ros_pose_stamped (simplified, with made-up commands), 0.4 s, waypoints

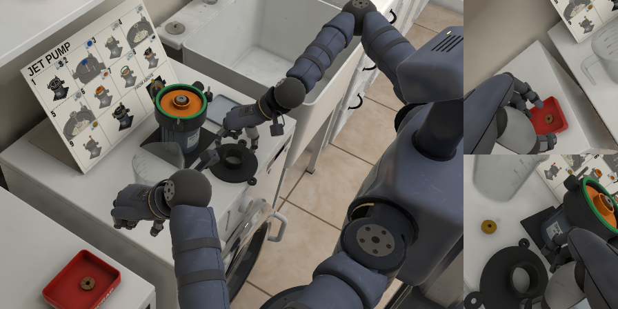R 461 -77 70, 0 0 -100, 93 38 0, 49, tips 15 3 124, 14 90 125, 6 44 74, -10 40 66, -21 39 60. L 462 321 216, 0 0 -100, -100 0 0, 25, tips 14 -19 125, 15 -74 125, 7 -43 74, -10 -40 66, -22 -39 60. Base. Camera 118 760 1059, 26 -61 -75, -86 -49 11
right_pose: {position: {x: 0.4614, y: -0.0773, z: 0.0703}, orientation: {x: 0.558, y: 0.830, z: -0.001, w: 0.001}}
right_gripper: {position: 0.0491}
right_thumb: {thumb_x: 0.0146, thumb_y: 0.0028, thumb_z: 0.1245}
right_index: {index_x: 0.0145, index_y: 0.0903, index_z: 0.1254}
right_middle: {middle_x: 0.0064, middle_y: 0.0436, middle_z: 0.0744}
right_ring: {ring_x: -0.0096, ring_y: 0.0404, ring_z: 0.0658}
right_little: {little_x: -0.0209, little_y: 0.0388, little_z: 0.0597}
left_pose: {position: {x: 0.4619, y: 0.3214, z: 0.2161}, orientation: {x: 0.707, y: -0.707, z: 0.002, w: 0.001}}
left_gripper: {position: 0.0253}
left_thumb: {thumb_x: 0.0145, thumb_y: -0.0186, thumb_z: 0.1246}
left_index: {index_x: 0.0149, index_y: -0.0743, index_z: 0.1253}
left_middle: {middle_x: 0.0065, middle_y: -0.0434, middle_z: 0.0737}
left_ring: {ring_x: -0.0101, ring_y: -0.0404, ring_z: 0.0664}
left_little: {little_x: -0.0215, little_y: -0.0393, little_z: 0.0598}
base: {forward: 0.0000, left: 0.0000, turn_left: 0.000}

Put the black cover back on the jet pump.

right_pose: {position: {x: 0.4620, y: -0.0776, z: 0.0282}, orientation: {x: 0.559, y: 0.829, z: 0.000, w: 0.002}}
right_gripper: {position: 0.0490}
right_thumb: {thumb_x: 0.0147, thumb_y: 0.0022, thumb_z: 0.1244}
right_index: {index_x: 0.0145, index_y: 0.0905, index_z: 0.1254}
right_middle: {middle_x: 0.0064, middle_y: 0.0438, middle_z: 0.0738}
right_ring: {ring_x: -0.0096, ring_y: 0.0405, ring_z: 0.0658}
right_little: {little_x: -0.0211, little_y: 0.0392, little_z: 0.0594}
left_pose: {position: {x: 0.4617, y: 0.3213, z: 0.2163}, orientation: {x: 0.707, y: -0.707, z: 0.002, w: 0.001}}
left_gripper: {position: 0.0258}
left_thumb: {thumb_x: 0.0146, thumb_y: -0.0186, thumb_z: 0.1247}
left_middle: {middle_x: 0.0065, middle_y: -0.0435, middle_z: 0.0739}
left_ring: {ring_x: -0.0101, ring_y: -0.0406, ring_z: 0.0664}
left_little: {little_x: -0.0213, little_y: -0.0393, little_z: 0.0598}
base: {forward: 0.0001, left: 0.0000, turn_left: 0.000}
